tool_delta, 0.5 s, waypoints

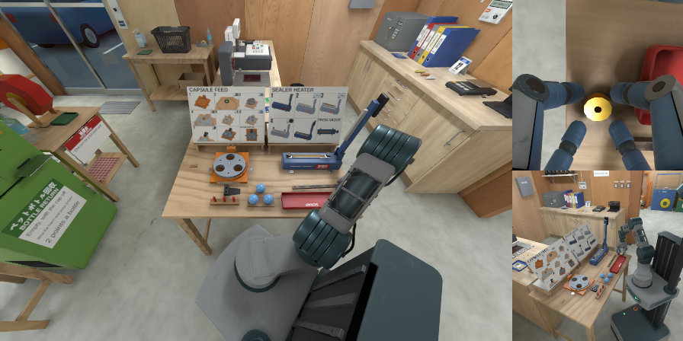R 459 718 457, 0 100 0, -77 0 64, 46, tips 0 -33 157, 32 0 158, 0 32 158, -32 0 157. Base. Head -52 50. Camera 745, 0 77 64, 100 0 0

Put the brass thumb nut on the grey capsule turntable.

R500500508500500500501t500500500i500500500m500500500r500500500 B500500500 E501500
